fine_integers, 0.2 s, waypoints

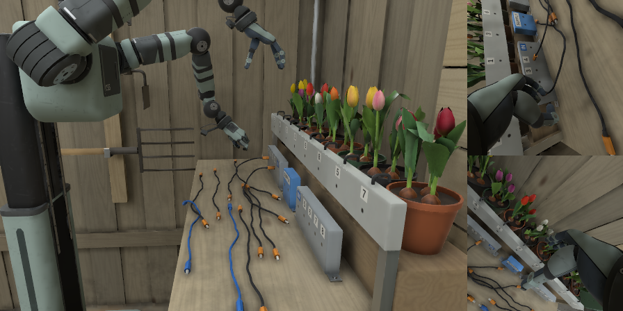R 550 81 1209, 0 0 -100, 100 0 0, 81, tips 13 -10 103, 18 89 104, 3 90 105, -11 90 102. L 512 377 885, 41 36 -84, -59 81 6, 13, tips 14 -22 91, 14 -57 91, 5 -37 62, -8 -34 56. Base. Camera 405 -891 1198, 5 96 -26, 100 -6 -1
54971,8146,120931,22207,22216,-51,8060,1252,-1034,10329,1775,8898,10428,330,8962,10528,-1055,8989,10218,51218,37662,88482,-7824,24760,3105,1282,1403,-2159,9057,1422,-5708,9147,530,-3694,6198,-823,-3396,5570,0,0,0

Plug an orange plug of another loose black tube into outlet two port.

54930,8146,120965,22207,22214,-21,8060,1251,-1032,10330,1776,8897,10428,329,8961,10529,-1056,8988,10219,50776,39761,88576,-9856,24027,3569,1311,1406,-2142,9001,1390,-5746,9168,528,-3727,6096,-821,-3371,5520,22,3,-6
